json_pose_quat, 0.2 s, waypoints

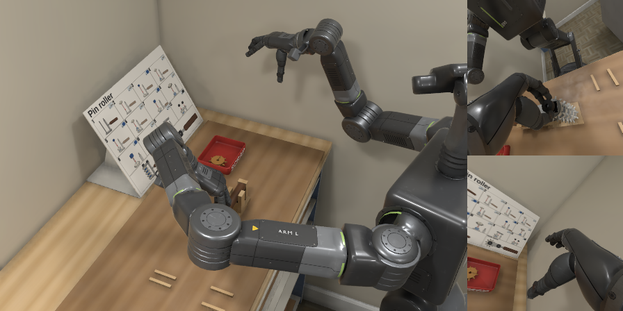R 597 -182 331, 38 -1 -92, 92 0 38, 96, tips 15 -12 123, 21 106 124, 4 106 125, -13 107 122, -28 104 102. L 456 229 159, 0 0 -100, 86 51 0, 20, tips 15 -28 124, 25 -64 125, 5 -63 125, -10 -43 56, -22 -42 51. Base. Camera -148 914 1100, 47 -61 -64, -78 -62 1
{"right": {"position": [0.597, -0.182, 0.331], "rotation": [0.141, 0.693, 0.694, 0.137], "gripper": 0.096, "thumb": [0.015, -0.012, 0.123], "index": [0.021, 0.106, 0.124], "middle": [0.004, 0.106, 0.125], "ring": [-0.013, 0.107, 0.122], "little": [-0.028, 0.104, 0.102]}, "left": {"position": [0.456, 0.229, 0.159], "rotation": [0.002, 0.494, 0.869, -0.001], "gripper": 0.020, "thumb": [0.015, -0.028, 0.124], "index": [0.025, -0.064, 0.125], "middle": [0.005, -0.063, 0.125], "ring": [-0.010, -0.043, 0.056], "little": [-0.022, -0.042, 0.051]}, "base": [0.000, 0.000, 0.000]}

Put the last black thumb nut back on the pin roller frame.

{"left": {"position": [0.456, 0.230, 0.159], "rotation": [0.002, 0.486, 0.874, -0.001], "gripper": 0.022, "index": [0.025, -0.065, 0.125], "middle": [0.005, -0.064, 0.125], "ring": [-0.011, -0.042, 0.056], "little": [-0.021, -0.041, 0.051]}}
